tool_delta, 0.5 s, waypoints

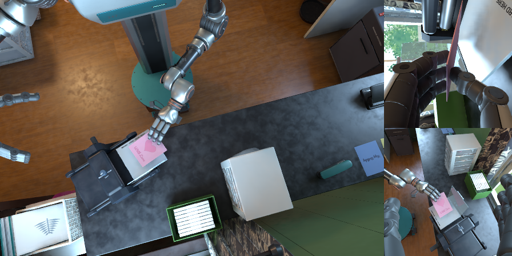R -383 577 115, 83 55 -4, 5 -14 -99, 126, tips 0 -75 145, 23 74 147, 0 74 147, -23 74 147. L -155 1055 155, -50 26 -82, 13 97 22, 0, tips 0 10 144, 23 -5 147, 0 -5 146, -23 -5 146. Camera 1185, 0 98 19, 100 0 0

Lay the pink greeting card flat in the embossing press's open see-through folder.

R500500500 L498556506482502501500t500492496i500506497m500504498r500506497
